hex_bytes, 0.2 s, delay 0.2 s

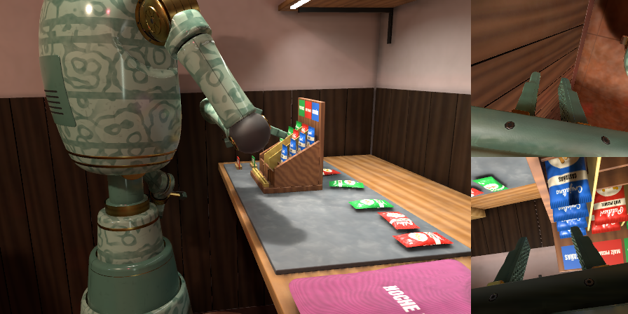R 130 182 1110, 92 39 6, -9 5 99, 57. L -314 533 1348, -25 80 55, -5 56 -83, 26. Base. Camera 1179, 0 22 98, 100 2 0

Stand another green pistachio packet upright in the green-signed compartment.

7D1694A717CFA5E8B77C6800800800800800800C2F800800800
